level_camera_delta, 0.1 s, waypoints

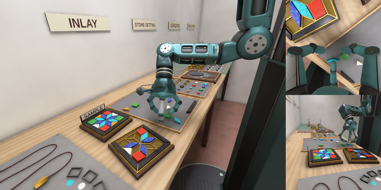R 66 305 462, -1 100 -1, 24 1 97, 46, tips 0 -31 136, 27 16 137, -27 16 137. Base. Camera 352, -2 41 91, 100 5 0

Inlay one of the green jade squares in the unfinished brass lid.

R527516549501501499501t500500500i500499500m500500500 B500500500
